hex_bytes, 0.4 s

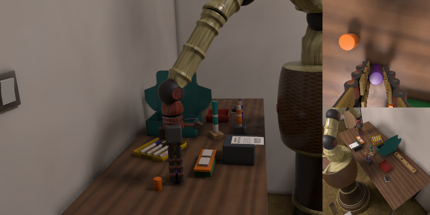R 14 500 1012, 0 100 0, 3 0 100, 23. Base. Camera 531, -2 26 97, 100 7 0

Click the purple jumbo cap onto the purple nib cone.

7DB84267B800800800EBA800800800
